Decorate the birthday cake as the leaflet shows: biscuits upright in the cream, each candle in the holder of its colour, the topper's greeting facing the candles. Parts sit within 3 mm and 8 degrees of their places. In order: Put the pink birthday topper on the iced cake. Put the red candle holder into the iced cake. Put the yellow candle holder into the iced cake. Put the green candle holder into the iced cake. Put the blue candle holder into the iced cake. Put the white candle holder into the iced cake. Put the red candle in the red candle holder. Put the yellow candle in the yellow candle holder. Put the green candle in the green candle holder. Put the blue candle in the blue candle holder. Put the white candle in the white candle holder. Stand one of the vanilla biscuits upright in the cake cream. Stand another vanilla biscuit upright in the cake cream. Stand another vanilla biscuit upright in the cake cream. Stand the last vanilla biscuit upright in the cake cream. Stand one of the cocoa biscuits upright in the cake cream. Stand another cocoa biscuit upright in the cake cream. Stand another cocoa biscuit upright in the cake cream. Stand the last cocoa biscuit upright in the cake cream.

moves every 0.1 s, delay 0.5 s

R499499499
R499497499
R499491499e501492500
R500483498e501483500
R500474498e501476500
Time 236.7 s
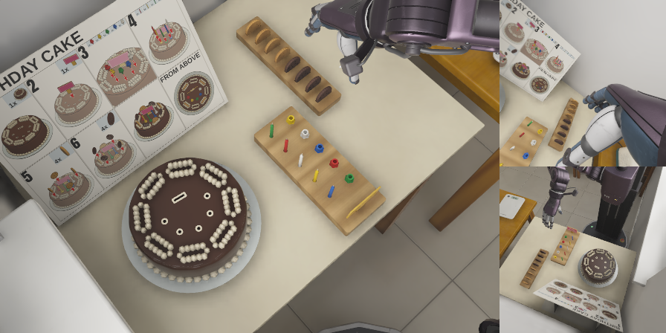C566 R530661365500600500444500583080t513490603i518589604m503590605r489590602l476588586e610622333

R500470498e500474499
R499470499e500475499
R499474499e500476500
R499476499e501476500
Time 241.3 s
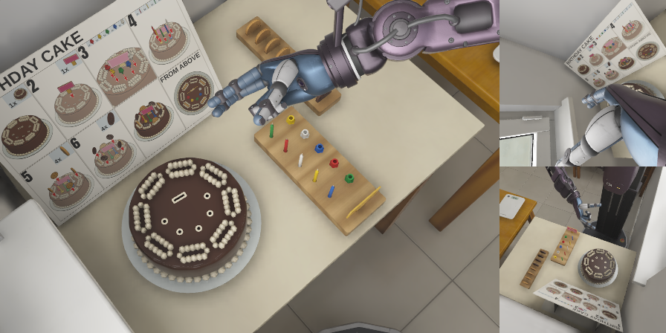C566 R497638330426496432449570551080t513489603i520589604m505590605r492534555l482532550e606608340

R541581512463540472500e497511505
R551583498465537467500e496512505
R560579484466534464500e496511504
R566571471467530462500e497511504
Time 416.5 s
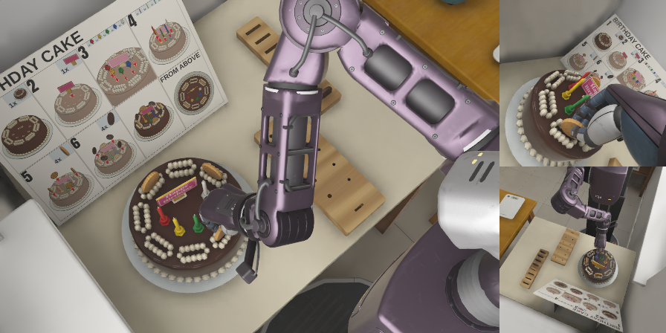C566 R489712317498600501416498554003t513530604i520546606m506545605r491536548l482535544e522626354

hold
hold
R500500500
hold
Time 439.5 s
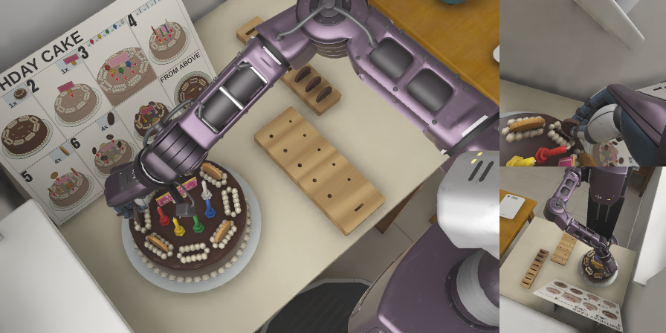C566 R454709323498600500402498482002t513531605i521546606m505546606r492535548l482534544e528640364

R500507499
R500507499
R500508499
R500507499
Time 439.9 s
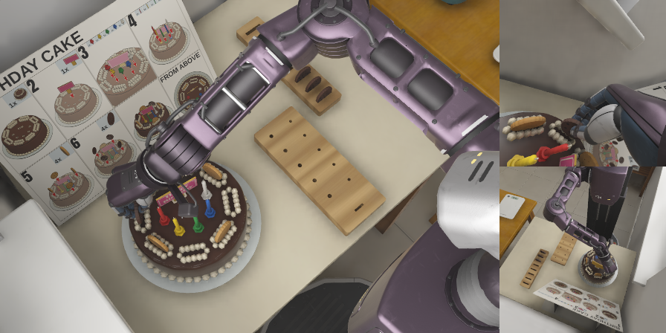C566 R454710323497600500402497482002t513531605i521546606m505546606r492535548l482535544e529642365

R500505499
hold
hold
hold
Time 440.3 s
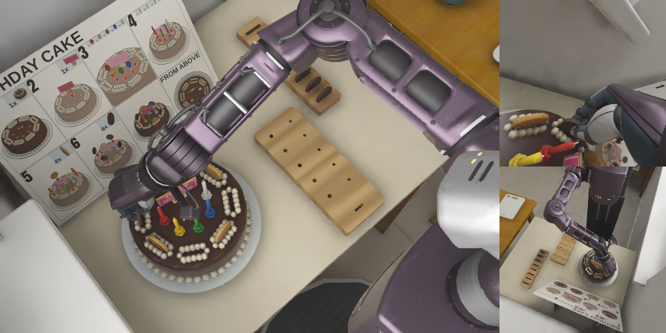C566 R454713324497600500402497482002t513531605i521546606m505546606r492535548l482535544e529643365

Rt501506499i499497499m500497499
Rt501500500i500499500m500499500
Rt500498500i500502500m500502500
Rt500496500i500504500m500504500
Rt500495499i500507499m500508499r500500501l500500501
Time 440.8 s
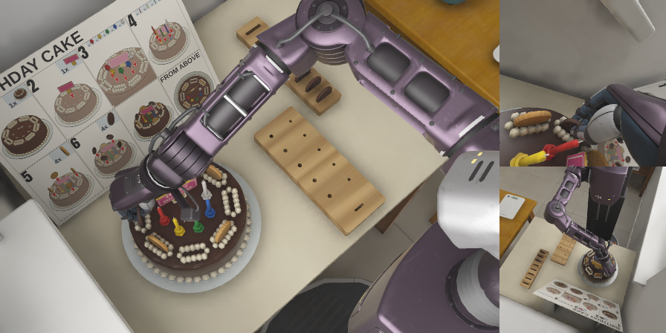C566 R454714324497600500402497482002t513531605i521546606m505546606r492535548l482535544e529645365

Rt500497499m500506499l501498502
Ri500503500m500503499r500499505l500499502
Rt499501500i499501500r500500504l501498503
Rr500499503l500499504
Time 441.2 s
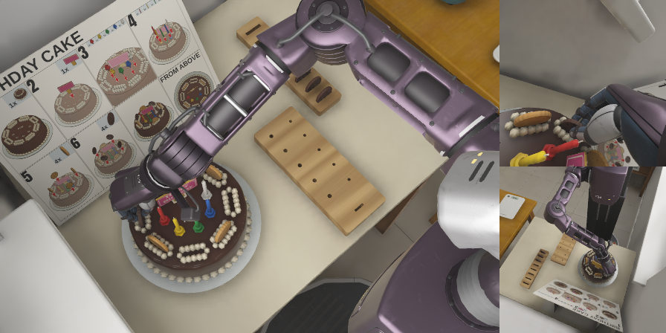C566 R454714324497600500402497482007t513528605i521548606m505547606r492535548l482535544e529645365

Rr500500502
Rl500500502
Rr500500502
Rl500500501
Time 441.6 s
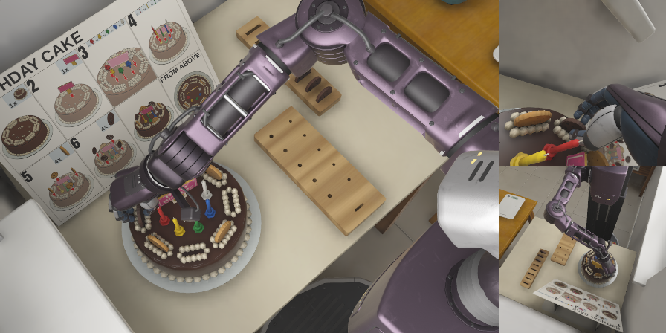C566 R454715324497600500402497482015t513525604i521553605m506553605r492535551l482533546e529645365

R501498499
R500493499r500499501
R501485500e503487502
R504478504e506480504
R510474510500501500500e513478509
R521476522500505500500e526481518
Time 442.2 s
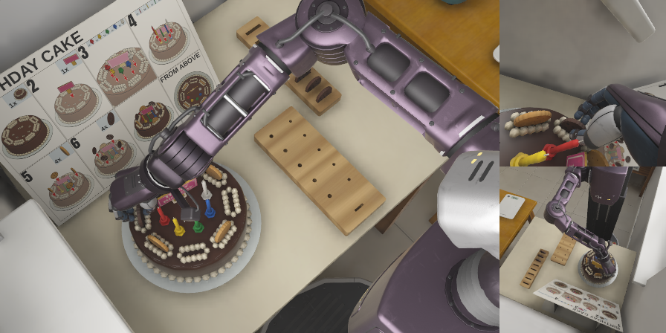C566 R454714324497600500402497482014t512526605i520553605m506553605r492534555l482532550e529645365

R530482533500509500500e535485523
R538490541500513500500e544492527
R540497544500515500500e544497524
R540502544500516499500
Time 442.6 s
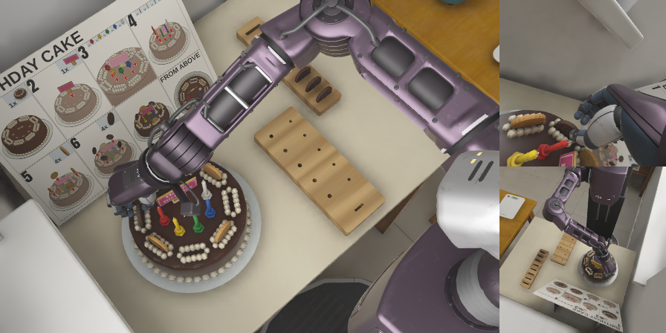C566 R456708325496600500402496482014t512526605i520553605m506553605r492534556l482532550e531639367

R539505544500517499500
R539508544500519499500
R540510544500520499500
R540511543500520499500e544507510
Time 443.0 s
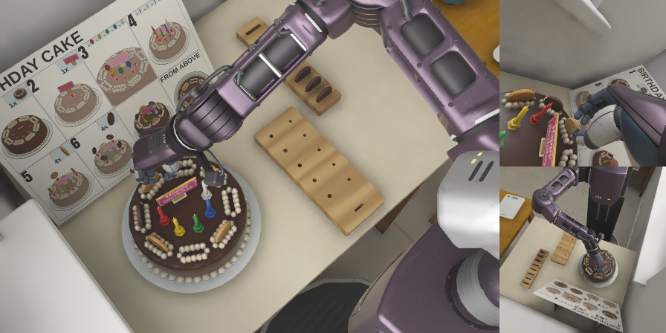C566 R468703340496600500400496496014t512526605i520553605m506553605r492534556l482532550e545636376

R539512543500520499500
R538512543501521499500
R538513543501521499500
R538514543500520499500
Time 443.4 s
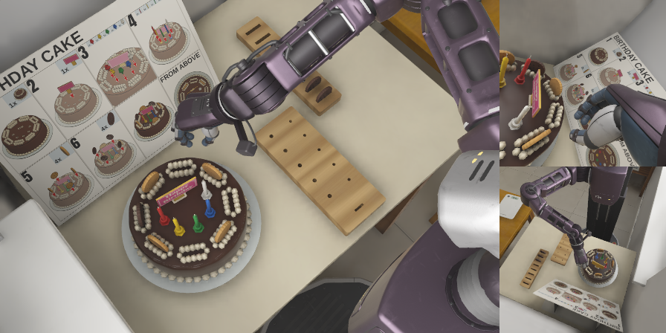C566 R481705355496600500401496517014t512526605i520553605m506553605r492534556l482532550e558638381

R539515543500519499500e538507499
R539515543500518499500e534507498
R539515543500517499500e532506496
R538516543500516500500e530507495
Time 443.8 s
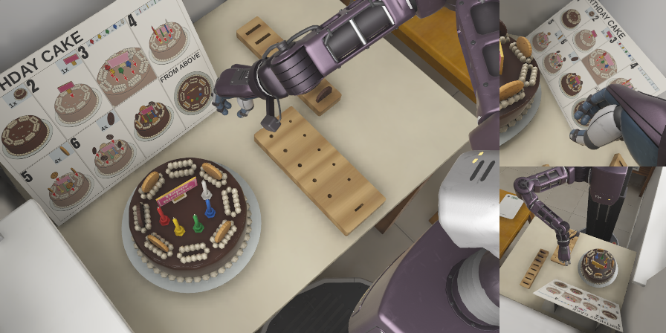C566 R497710373497600501411497545014t512526605i520553605m506553605r492534556l482532550e578642385

R537516542500514500500e526505495
R535516539501510499500
R531515534501506499500
R522514524501503500500
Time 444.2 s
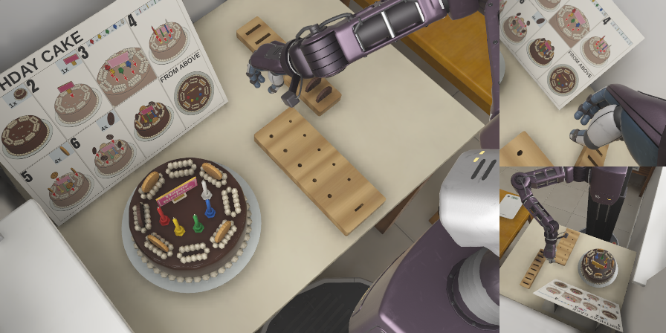C566 R511716390499600501424498565014t512526605i520553605m506553605r492534556l482532550e591645384

R514513515
R506511506
R502508501
R499504499
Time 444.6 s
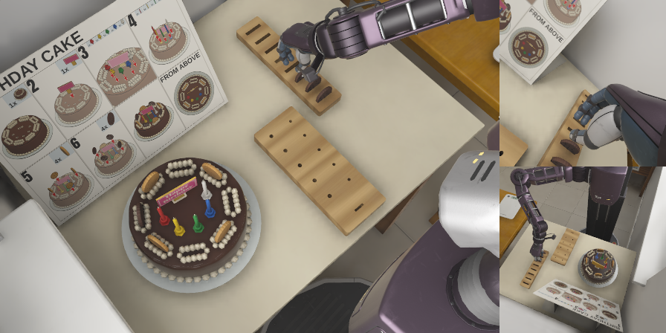C566 R523721404499600501433499574014t512526605i520553605m506553605r492534556l482532550e599647383

R499501499
hold
hold
R499503499
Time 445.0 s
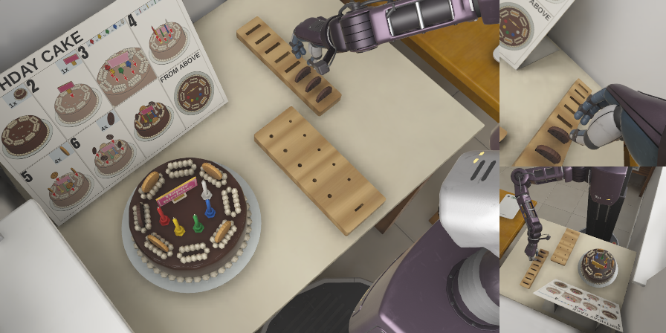C566 R528726409499600501434498575014t512526605i520553605m506553605r492534556l482532550e602649382

R499507499
R499512498
R500514498
R500517499
R500517500
